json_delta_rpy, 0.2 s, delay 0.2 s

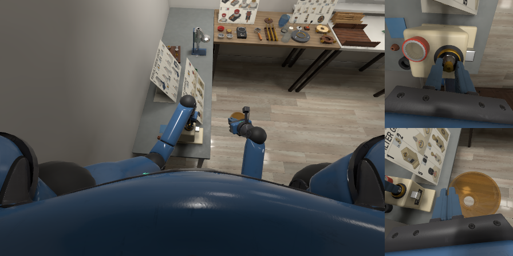R 451 -209 310, 68 19 -71, 27 -96 0, 4. L 480 23 211, 0 0 -100, -20 -98 0, 27. Base. Camera 91 0 988, 42 0 -91, 1 -100 0

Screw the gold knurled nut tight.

{"left": {"position": {"x": -0.2, "y": -0.1, "z": -0.4}, "rotation": {"roll": 0.0, "pitch": -0.1, "yaw": 11.2}}}
